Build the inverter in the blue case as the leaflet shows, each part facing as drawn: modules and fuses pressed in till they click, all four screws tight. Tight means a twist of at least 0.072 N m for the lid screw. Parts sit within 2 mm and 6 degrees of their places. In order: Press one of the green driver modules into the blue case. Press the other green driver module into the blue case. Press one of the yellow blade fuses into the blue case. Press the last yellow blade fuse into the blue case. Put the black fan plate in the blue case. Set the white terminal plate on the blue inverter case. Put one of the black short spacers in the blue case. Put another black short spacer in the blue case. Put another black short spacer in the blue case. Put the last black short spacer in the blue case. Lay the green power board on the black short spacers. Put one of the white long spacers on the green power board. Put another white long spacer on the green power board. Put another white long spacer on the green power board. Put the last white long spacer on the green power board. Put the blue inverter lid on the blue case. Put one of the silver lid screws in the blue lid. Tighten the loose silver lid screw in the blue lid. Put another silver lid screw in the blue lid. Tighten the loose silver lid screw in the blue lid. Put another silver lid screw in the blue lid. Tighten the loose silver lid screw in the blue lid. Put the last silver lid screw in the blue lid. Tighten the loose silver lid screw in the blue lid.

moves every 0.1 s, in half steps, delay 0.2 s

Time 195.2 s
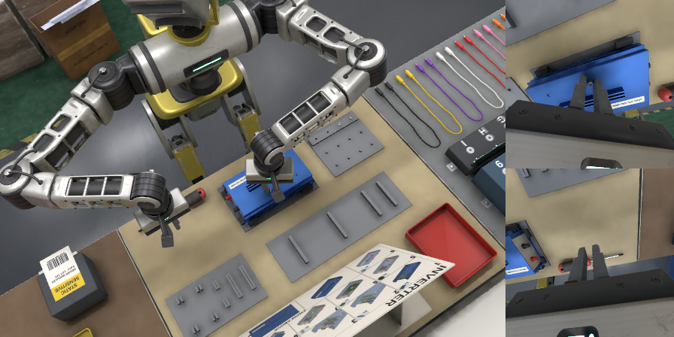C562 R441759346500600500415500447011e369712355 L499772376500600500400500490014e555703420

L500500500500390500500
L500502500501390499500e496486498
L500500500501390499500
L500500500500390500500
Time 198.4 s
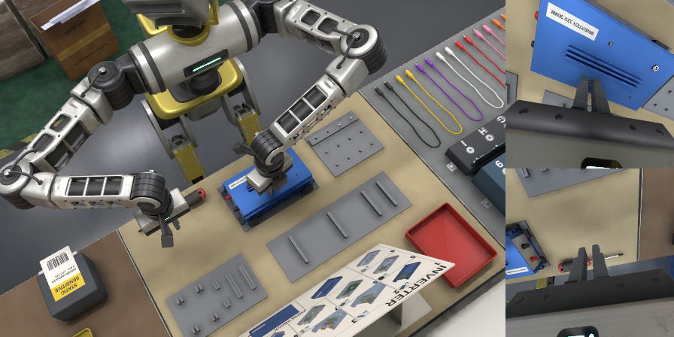C562 R440759346500600500415500447011e369712355 L499772376500600500579500561008e552692420

L501500501500610500500
L503500503500610500500e504506502
L503500503500610500500
L503500503499610499500
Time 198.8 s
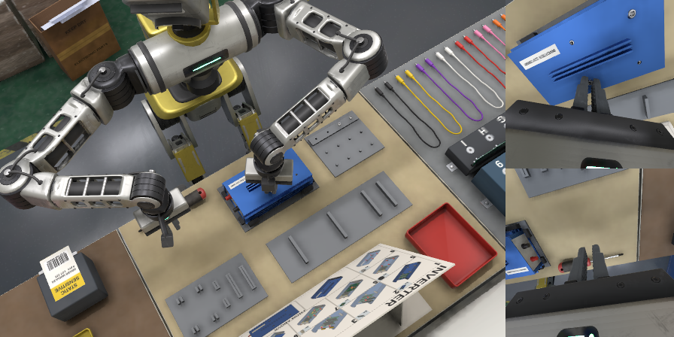C562 R441759346500600500415500447011e369712355 L499772375499600500598501482008e553696419

L503500503499610499500
L504500502501610499500
L504500502501610499500
L504500502499610499500
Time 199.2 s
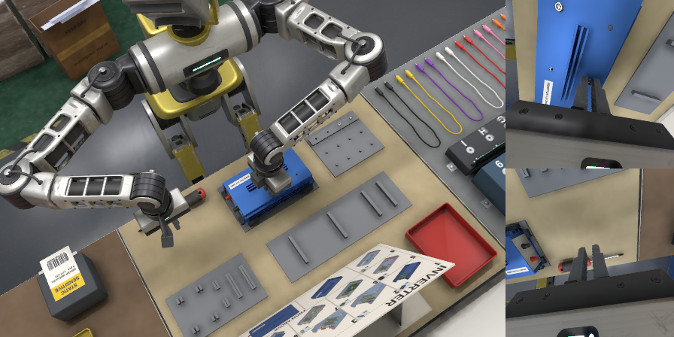C562 R441759346500600500415500447011e369712355 L499772376499600500553500415008e554699420

L506500500499610499500e506506503
L506500500500610500500
L506500500500608500500
L504500499499608499500
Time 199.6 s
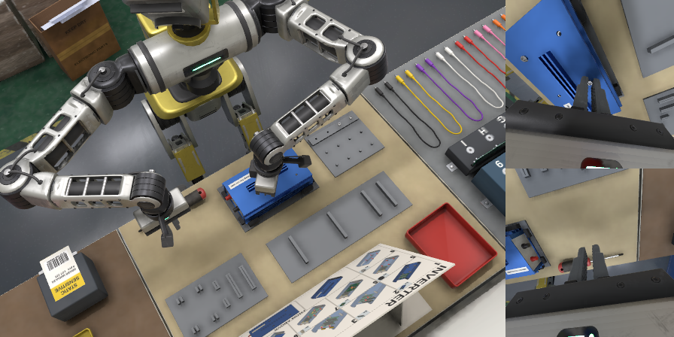C562 R441759346500600500415500447011e369712355 L499772376499600500472500404008e555701420

L504500499499610499500e500502500
L504500499499610499500
L504500499499610499500
L503500497497602500500
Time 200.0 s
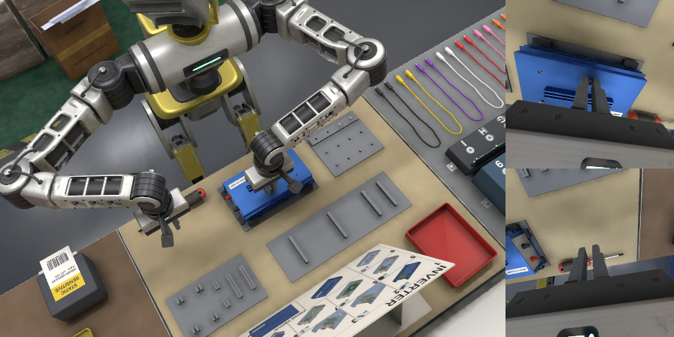C562 R441759346500600500415500447011e369712355 L499772376500600501410500456008e555703420

L503500497500564500500
L503500497500522500500
hold
hold
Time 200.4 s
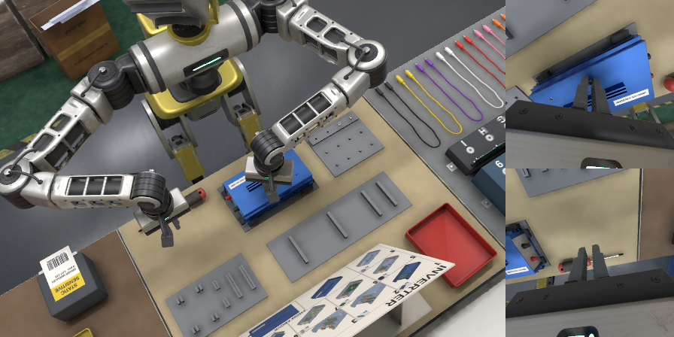C562 R441759346500600500415500447011e369712355 L499772376500600501401500515008e555705420

L503500497499498499515
L503500497499498499506
hold
hold
